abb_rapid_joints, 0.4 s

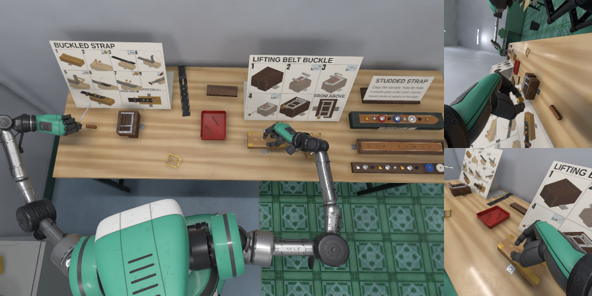R joints 87 109 -75 105 135 -58 -20, 427 -429 97, -3 48 -88, 97 22 8, 5, tips 15 32 125, 16 62 126, 7 43 75, -10 40 66, -22 39 59. L joints 77 48 -31 61 114 -102 -114, 601 300 132, 45 -43 -78, 51 84 -17, 3, tips 15 -34 123, 16 -60 124, 6 -45 62, -10 -43 56, -22 -42 51. Torso joints 169. Base. Camera 121 -187 1149, 28 -5 -96, -16 -99 1
T_ROB_R: MoveAbsJ [87.3,109.0,-74.8,104.5,135.4,-58.0,-20.3], vmax, fine, tool0;
T_ROB_R: g_MoveTo 5.5;
T_ROB_R: Set_thumb [14.9,32.1,124.7];
T_ROB_R: Set_index [15.5,61.9,125.5];
T_ROB_R: Set_middle [6.5,43.1,74.5];
T_ROB_R: Set_ring [-9.7,40.3,65.8];
T_ROB_R: Set_little [-21.7,39.1,59.3];
T_ROB_L: MoveAbsJ [77.3,47.8,-31.1,61.3,114.2,-101.7,-114.2], vmax, fine, tool0;
T_ROB_L: g_MoveTo 2.9;
T_ROB_L: Set_thumb [15.1,-34.4,123.4];
T_ROB_L: Set_index [15.8,-59.7,124.0];
T_ROB_L: Set_middle [6.3,-44.9,62.3];
T_ROB_L: Set_ring [-10.1,-43.3,55.8];
T_ROB_L: Set_little [-21.9,-42.0,50.6];
Set_torso [168.8];
Set_base [0.0,0.0,0.0];

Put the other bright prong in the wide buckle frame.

T_ROB_R: MoveAbsJ [87.6,105.5,-75.3,83.3,139.7,-75.4,-37.3], vmax, fine, tool0;
T_ROB_R: Set_thumb [14.8,32.1,124.7];
T_ROB_R: Set_index [14.9,61.7,125.4];
T_ROB_R: Set_middle [6.4,43.3,73.8];
T_ROB_R: Set_ring [-9.8,40.3,65.4];
T_ROB_R: Set_little [-21.5,39.1,59.3];
T_ROB_L: MoveAbsJ [77.4,47.7,-31.1,61.3,114.2,-101.7,-114.2], vmax, fine, tool0;
T_ROB_L: g_MoveTo 0.0;
T_ROB_L: Set_thumb [16.2,-47.8,118.7];
T_ROB_L: Set_index [17.7,-47.1,119.4];
T_ROB_L: Set_middle [6.2,-44.6,63.1];
T_ROB_L: Set_ring [-10.4,-43.0,55.5];
T_ROB_L: Set_little [-21.5,-41.7,50.9];
Set_base [-0.1,0.0,0.0];
